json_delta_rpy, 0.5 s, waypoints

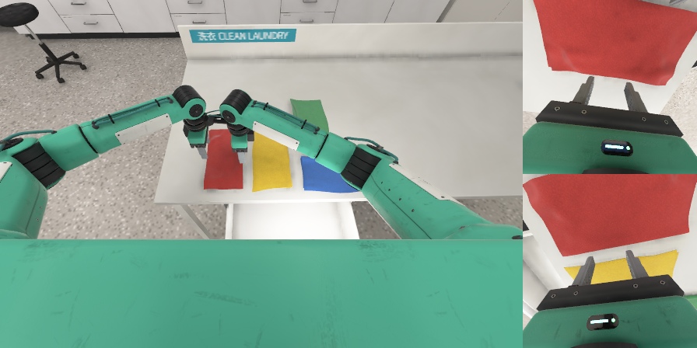R 573 68 859, -1 -1 -100, 100 2 -1, 60. L 591 202 859, 0 1 -100, -100 -2 0, 58. Base. Head 0 60. Camera 123 1 1492, 50 0 -87, 0 -100 0

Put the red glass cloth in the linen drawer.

{"right": {"position": {"x": 24.3, "y": 10.0, "z": -12.0}, "rotation": {"roll": 0.1, "pitch": -0.4, "yaw": 0.0}}, "left": {"position": {"x": -1.3, "y": -2.3, "z": -11.9}}, "head": {"pan": 0.0, "tilt": -0.1}}
